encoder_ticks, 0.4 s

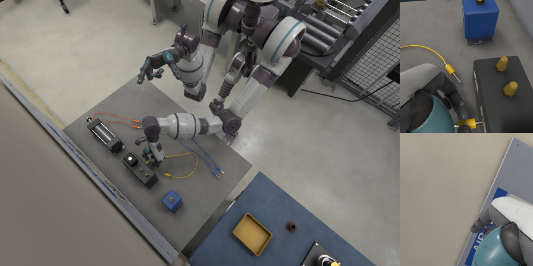R joints 56 -13 -12 135 -7 -83 97, 671 -10 1446, 67 73 10, 74 -67 -11, 85, tips 21 -14 152, 22 129 153, 8 55 93. L joints 61 0 -34 74 -1 -106 139, 845 -3 888, 45 -30 -84, 15 -90 41, 0, tips 23 -43 133, 28 -69 136, 9 -56 79. Torso joints 515. Base. Camera 997 446 2110, -35 -26 -90, -67 74 5
2680,1904,1907,3582,1970,1104,3152,85,21,-14,152,22,129,153,8,55,93,2738,2045,1656,2892,2042,844,3635,0,23,-43,133,28,-69,136,9,-56,79,515,0,0,2048

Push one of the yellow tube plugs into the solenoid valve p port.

2680,1905,1907,3580,1970,1106,3152,85,21,-14,152,22,129,153,9,55,94,2750,2039,1660,2864,2043,857,3631,0,29,-64,122,31,-49,123,9,-56,80,515,0,0,2048
